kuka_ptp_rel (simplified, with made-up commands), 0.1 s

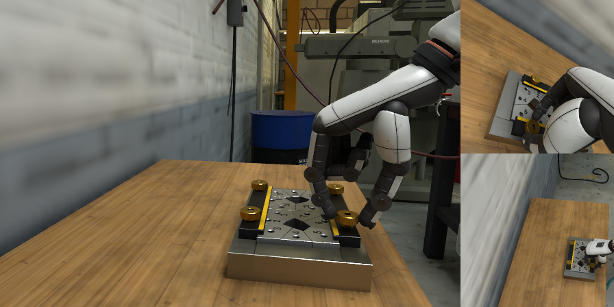R joints -35 -20 140 -59 49 68, 438 151 77, 3 -1 -100, 96 -27 3, 14, tips 23 42 177, 23 91 178, 10 63 98, -14 59 89, -30 58 80. Torso joints 455. Base. Camera 520 618 243, 16 -97 -20, -99 -16 1

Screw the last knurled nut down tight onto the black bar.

GRIP(8.0)
SET_thumb({thumb_x -6.0, thumb_y 3.7, thumb_z -0.1})
SET_index({index_x 5.8, index_y -3.5, index_z -0.2})
